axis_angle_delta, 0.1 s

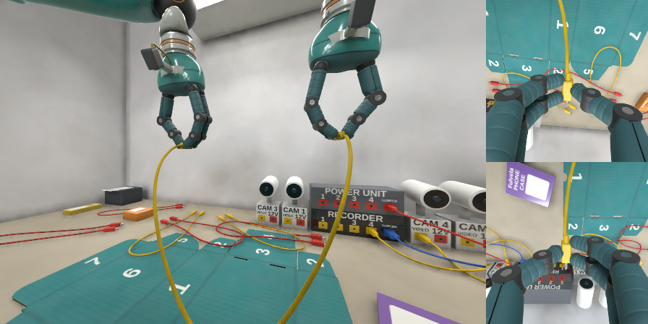R 459 -104 1112, 14 -2 -99, 14 99 0, 6, tips 0 -13 145, 12 11 146, -12 10 146. L 494 161 1103, 13 -2 -99, 13 99 0, 6, tips 0 12 145, 12 -11 146, -12 -11 146. Base. Head 7 0. Camera 194 12 1061, 99 12 0, 12 -99 0

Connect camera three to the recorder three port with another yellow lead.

right position: 0.0 -0.1 0.0; rotation: 0.96 0.27 -0.02 0.1; gripper: 0.0; thumb: 0.0 1.9 -0.9; index: 0.0 -1.5 -0.6; middle: 0.0 -1.5 -0.7
left position: 0.0 -0.1 0.0; rotation: 0.97 0.23 -0.09 0.1; gripper: 0.0; thumb: 0.0 -1.9 -0.9; index: 0.0 1.4 -0.7; middle: 0.0 1.4 -0.7
base: 1.1 -2.8 -1.1
